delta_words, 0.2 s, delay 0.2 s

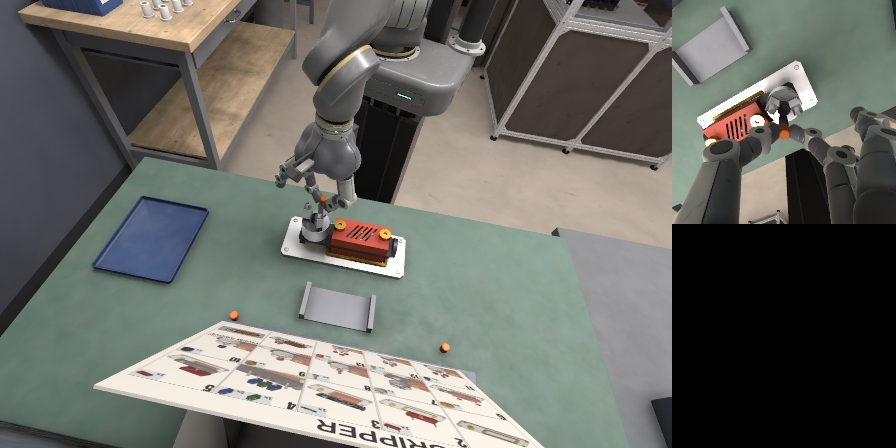R 19 500 431, -3 100 1, -75 -3 66, 8, tips 0 -16 175, 30 95 176, 0 15 177, -30 95 176. Base. Camera 641, 7 80 59, 100 -9 0

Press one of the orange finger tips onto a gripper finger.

R down 3 tipaway 0 close 8t500523489i500500500m500465481r500500499 B500500500
